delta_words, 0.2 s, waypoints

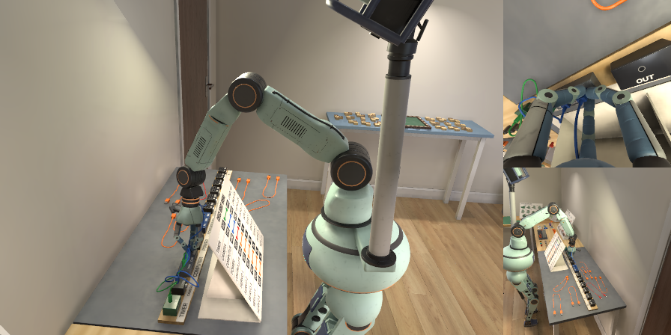R -183 786 1066, -1 97 -23, 92 10 37, 3, tips 0 -11 145, 5 3 143, -7 8 145. Base. Camera 843, 2 41 91, 100 -4 0

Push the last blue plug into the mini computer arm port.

R away 3 tipaway 0 open 29t500487502i517509504m485504502 B500500500
